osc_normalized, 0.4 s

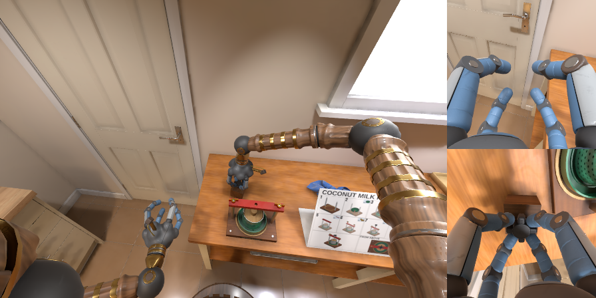R 649 -15 963, 0 0 -100, -51 86 0, 34, tips 0 -30 179, 25 0 180, 0 24 179, -23 0 180. L 441 300 1031, 95 21 -22, 30 -58 76, 55, tips 0 37 179, 37 0 179, 0 -37 179, -37 0 179. Base. Camera 117 11 1747, 70 8 -71, 11 -99 0

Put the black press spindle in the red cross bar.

[0.001, 0.000, -0.013, 0.000, 0.000, 0.000, 0.88, 0.000, 0.035, -0.035, -0.110, 0.001, -0.062, 0.000, -0.113, -0.059, 0.110, 0.000, -0.058, 0.000, 0.000, 0.000, 0.000, 0.000, 0.000, 0.43, 0.000, 0.000, 0.000, 0.000, 0.000, 0.000, 0.000, 0.000, 0.000, 0.000, 0.000, 0.000, 0.000, 0.000, 0.000]
